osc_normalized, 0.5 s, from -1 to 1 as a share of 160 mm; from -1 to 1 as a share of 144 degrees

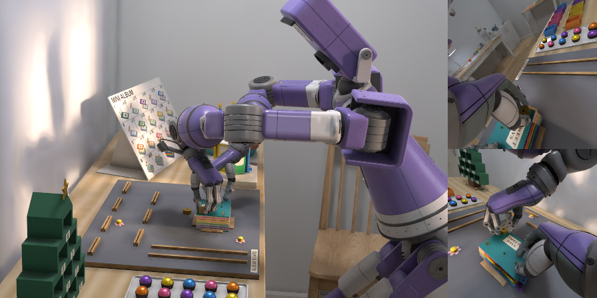R 435 18 77, -10 33 -94, 95 31 1, 14, tips 15 33 124, 23 61 125, 6 62 125, -10 41 66. L 476 111 76, 0 0 -100, 75 -66 0, 16, tips 15 -30 125, 24 -62 125, 6 -61 125, -10 -43 56. Base. Camera 365 1854 763, 4 -96 -28, -100 -5 6

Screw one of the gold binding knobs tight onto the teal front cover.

[0.000, 0.000, 0.000, 0.000, 0.000, 0.000, 0.70, 0.000, 0.000, 0.000, 0.000, 0.000, 0.000, 0.000, 0.000, 0.000, 0.000, 0.000, 0.000, 0.003, -0.003, 0.001, 0.001, -0.001, 0.330, 0.52, 0.004, 0.047, 0.008, 0.002, -0.036, 0.006, 0.000, -0.030, 0.007, 0.000, 0.000, 0.000, 0.000, 0.000, 0.000]
